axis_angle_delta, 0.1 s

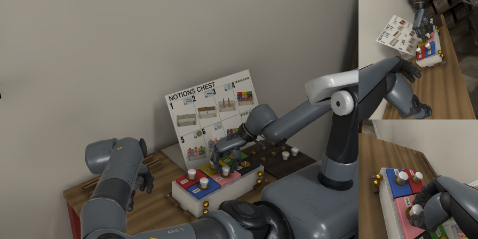R 503 -96 118, 0 0 -100, 69 72 0, 20, tips 16 26 124, 25 63 125, 6 63 125, -14 43 57. L 439 260 209, 1 0 -100, -52 85 0, 66, tips 17 -6 124, 27 -88 125, 6 -88 125, -13 -40 67. Base. Camera -333 623 936, 73 -47 -50, -54 -84 0

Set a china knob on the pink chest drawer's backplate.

right position: 0.0 0.0 -0.1; rotation: 0.00 0.00 -1.00 10.0; gripper: 0.5; thumb: 0.2 0.9 -0.2; index: 0.0 -0.6 -0.2; middle: 0.0 -0.4 -0.1; ring: 0.0 0.0 0.0
left position: 0.0 0.1 0.0; gripper: 6.6; thumb: 0.0 0.0 0.0; index: 0.1 -0.1 0.0; ring: 0.0 0.0 0.0
base: 0.0 0.0 0.0
